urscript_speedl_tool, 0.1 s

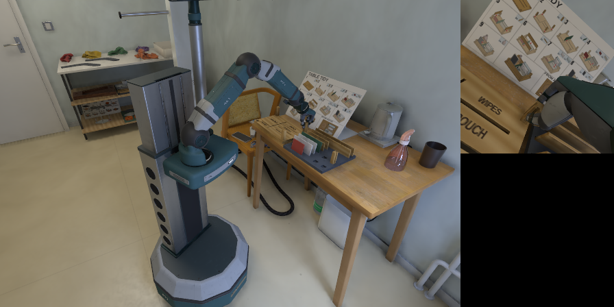R 410 660 1255, 1 99 11, 90 -6 44, 5, tips 16 33 124, 15 60 126, 7 45 63. Base. Camera 1475, -1 56 83, 100 2 0

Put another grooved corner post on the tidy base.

speedl(in_tool([-0.005, -0.003, 0.013, 0.00, 0.00, 0.00]), a=5)
rq_move(255)
set_thumb([0.000, 0.000, 0.000])
set_index([0.000, 0.000, 0.000])
set_middle([0.000, 0.000, 0.000])
set_base([0.000, 0.000, 0.00])
